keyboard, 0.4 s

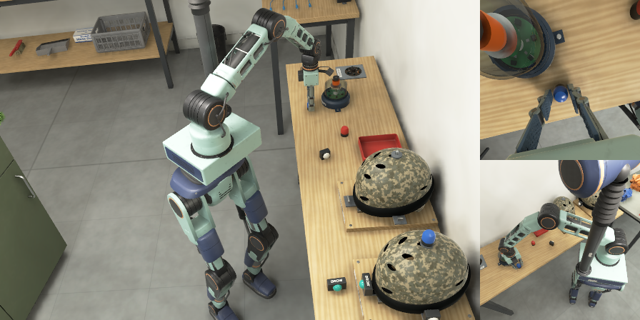R 160 1260 1670, 0 100 -1, -2 -1 -100, 39. Base. Camera 1290, -8 68 73, 99 12 0

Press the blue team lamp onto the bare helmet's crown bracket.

> x39
